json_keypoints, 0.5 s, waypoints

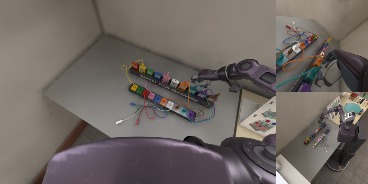R 411 -316 931, -1 7 -100, 48 87 5, 15, tips 14 20 91, 14 59 91, 6 36 63, -8 34 56, -17 33 50. Base. Head 0 63. Camera 114 -4 1433, 45 0 -89, 0 -100 0
{"arm": {"points": [413.2, -324.8, 1050.7, 403.0, -331.5, 930.0, 419.8, -301.2, 931.9], "thumb": [13.9, 20.3, 90.6], "index": [14.1, 58.6, 91.3], "middle": [5.5, 36.5, 62.6], "ring": [-8.1, 33.6, 55.8], "little": [-17.5, 33.1, 49.7]}, "base": [0.0, 0.0, 0.000], "head": [-0.001, 1.099]}

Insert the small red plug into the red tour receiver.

{"arm": {"points": [379.0, -304.3, 1109.0, 373.7, -314.1, 988.3, 390.3, -283.8, 990.1], "thumb": [13.8, 20.0, 90.5], "index": [13.8, 58.5, 91.3], "middle": [5.7, 36.5, 62.4], "ring": [-8.2, 33.8, 55.1], "little": [-17.3, 33.1, 49.7]}, "base": [-0.1, -0.1, 0.000], "head": [0.002, 1.098]}
